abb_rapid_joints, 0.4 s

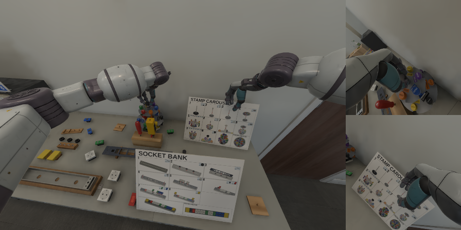R joints 142 67 -123 118 -111 55 -127, 687 -318 1088, -1 0 -100, 100 8 -1, 35, tips 21 30 153, 34 86 155, 9 86 155. L joints 102 31 -83 91 48 -110 115, 814 160 1013, 1 0 -100, -46 -89 0, 20, tips 22 -40 153, 33 -77 154, 9 -83 154. Torso joints 487. Base. Head 0 42. Camera 196 -1 1458, 74 0 -67, 0 -100 0
T_ROB_R: MoveAbsJ [141.9,67.4,-123.0,117.9,-111.2,55.2,-126.7], vmax, fine, tool0;
T_ROB_R: g_MoveTo 35.2;
T_ROB_R: Set_thumb [21.5,30.3,153.0];
T_ROB_R: Set_index [33.9,85.7,154.8];
T_ROB_R: Set_middle [9.2,86.2,154.6];
T_ROB_L: MoveAbsJ [102.3,31.0,-83.0,90.6,48.2,-109.5,115.0], vmax, fine, tool0;
T_ROB_L: g_MoveTo 19.7;
T_ROB_L: Set_thumb [21.8,-39.9,152.6];
T_ROB_L: Set_index [33.3,-77.1,154.3];
T_ROB_L: Set_middle [8.8,-82.9,154.2];
Set_torso [486.8];
Set_base [0.0,0.0,0.0];
Set_head [0.0,42.1];

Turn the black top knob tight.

T_ROB_R: MoveAbsJ [141.8,67.3,-123.1,117.8,-111.2,55.1,-126.7], vmax, fine, tool0;
T_ROB_R: g_MoveTo 35.4;
T_ROB_R: Set_thumb [21.6,30.2,153.3];
T_ROB_R: Set_index [34.0,86.1,154.8];
T_ROB_R: Set_middle [9.3,86.5,154.7];
T_ROB_L: MoveAbsJ [102.2,42.1,-83.8,100.8,46.7,-81.8,78.1], vmax, fine, tool0;
T_ROB_L: g_MoveTo 4.6;
T_ROB_L: Set_thumb [21.9,-47.7,150.8];
T_ROB_L: Set_index [32.8,-74.3,153.6];
T_ROB_L: Set_middle [8.8,-78.8,153.2];
Set_base [-0.1,0.2,0.0];
